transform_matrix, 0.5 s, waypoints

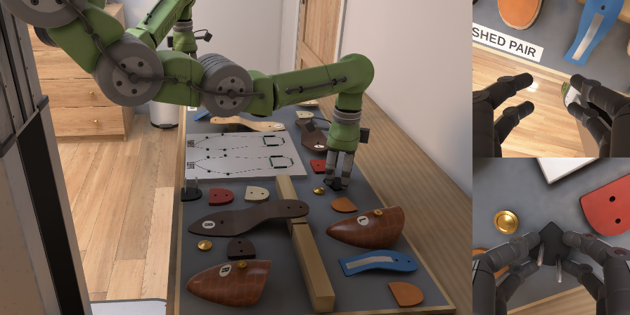R 610 18 29, 0 0 -100, 40 92 0, 24, tips 19 -20 146, 18 20 146, -18 20 146, -18 -22 147. L 241 470 128, 0 0 -100, 32 -95 0, 40, tips 18 28 146, 18 -28 146, -18 -28 146, -18 28 146. Base. Camera 300 -845 565, 7 87 -48, 100 -7 1
right matrix: -0.918 0.397 0.000 0.610 0.397 0.918 0.002 0.018 0.001 0.002 -1.000 0.029; gripper: 0.024; thumb: 0.019 -0.020 0.146; index: 0.018 0.020 0.146; middle: -0.018 0.020 0.146; ring: -0.018 -0.022 0.147
left matrix: 0.946 0.323 0.000 0.241 0.323 -0.946 0.001 0.470 0.001 -0.001 -1.000 0.128; gripper: 0.040; thumb: 0.018 0.028 0.146; index: 0.018 -0.028 0.146; middle: -0.018 -0.028 0.146; ring: -0.018 0.028 0.146
base: 0.000 0.000 0.000

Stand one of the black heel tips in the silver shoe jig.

right matrix: -0.821 0.570 0.039 0.544 0.571 0.818 0.064 0.073 0.004 0.075 -0.997 0.069; gripper: 0.009; thumb: 0.019 -0.015 0.144; index: 0.018 0.010 0.143; middle: -0.018 0.011 0.143; ring: -0.018 -0.010 0.143
left matrix: 0.946 0.323 0.000 0.240 0.323 -0.946 0.001 0.471 0.001 -0.001 -1.000 0.128
base: 0.001 0.000 0.000
